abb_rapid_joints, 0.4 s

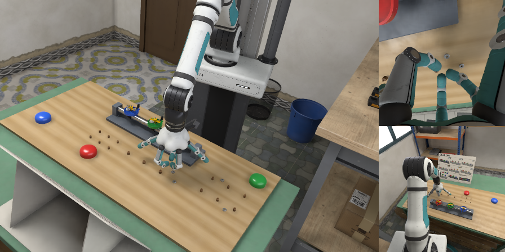R joints -1 36 102 0 42 -9, 603 8 50, 0 0 -100, 99 17 0, 14, tips 0 -15 133, 113 -36 129, 9 12 133, -9 12 133, -113 -37 129. Torso joints 602. Base. Camera 1397 268 812, -78 -21 -58, -34 93 12
MoveAbsJ [-0.8,35.7,101.5,-0.1,42.5,-8.9], vmax, fine, tool0;
g_MoveTo 13.9;
Set_thumb [0.0,-14.9,133.0];
Set_index [112.7,-36.5,129.2];
Set_middle [9.1,11.9,133.0];
Set_ring [-9.2,11.8,133.3];
Set_little [-113.2,-36.9,128.7];
Set_torso [602.0];
Set_base [0.0,0.0,0.0];

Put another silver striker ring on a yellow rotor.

MoveAbsJ [-1.4,36.4,101.7,-0.1,41.6,-8.3], vmax, fine, tool0;
g_MoveTo 20.9;
Set_thumb [0.0,-18.9,133.0];
Set_index [112.2,-36.9,129.6];
Set_middle [11.1,14.9,133.0];
Set_ring [-10.2,14.8,133.3];
Set_little [-113.4,-36.7,128.6];
Set_base [0.0,0.1,0.0];
